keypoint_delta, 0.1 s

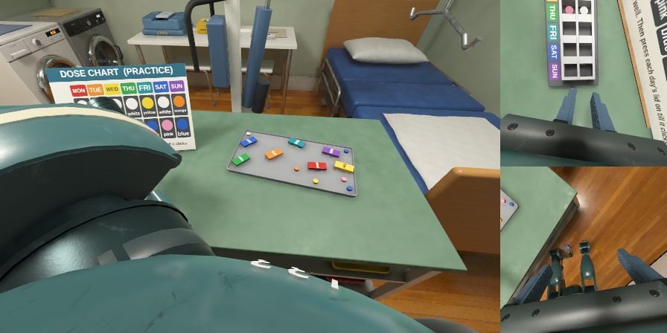R 372 156 38, 0 100 0, 71 0 -71, 110. L -362 440 399, -30 94 13, 37 0 93, 25. Base. Head 45 47. Camera 501, 0 73 68, 100 0 0

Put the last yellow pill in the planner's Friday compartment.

R500500500 L551499499510502499505502501 B500500500
